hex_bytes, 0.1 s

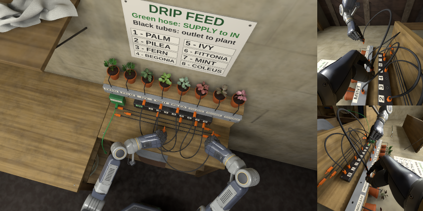R 254 985 235, 15 58 80, -98 0 19, 1, tips 15 37 124, 16 59 124, 7 45 63, -10 43 56, -22 42 51. L 27 1068 284, 50 49 71, -85 41 33, 1, tips 15 -36 124, 16 -59 125, 7 -45 63, -10 -43 56, -22 -41 51. Base. Camera 1985, 1 93 38, 100 -1 0

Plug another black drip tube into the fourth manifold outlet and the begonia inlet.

7D980889A800800800FFF80080080080080080080080080080080080080080080081E80C8D080380D803FEB800800800800800800800800800800800800800800800800800800
